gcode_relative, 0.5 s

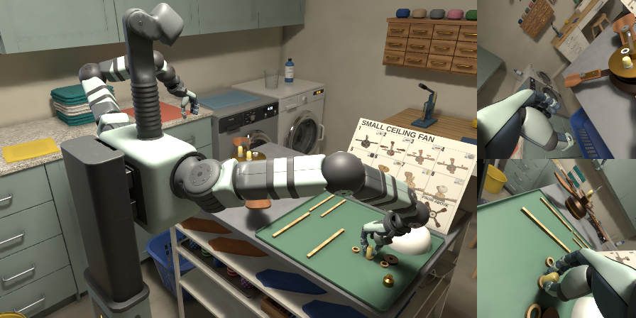R 461 -452 33, 0 0 -100, 27 96 0, 11, tips 12 27 104, 20 50 106, 5 52 105, -8 34 52. L 426 330 282, 0 0 -100, -99 -17 0, 48, tips 13 -9 104, 17 -70 106, 4 -70 105, -10 -71 103. Base. Camera -389 -785 712, 63 65 -42, 71 -70 -1

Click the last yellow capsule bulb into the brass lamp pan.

T1 G91 G1 X4.4 Y8.3 Z14.2 A0.0 B0.0 C0.0 S0.0
T1 M100 (thumb) 0.0 1.3 -0.4
T1 M100 (middle) 0.1 -1.0 -1.0
T1 M100 (ring) 0.0 0.5 -2.4
T2 G91 G1 X0.1 Y-0.3 Z0.1 A0.0 B0.0 C0.0 S48.2
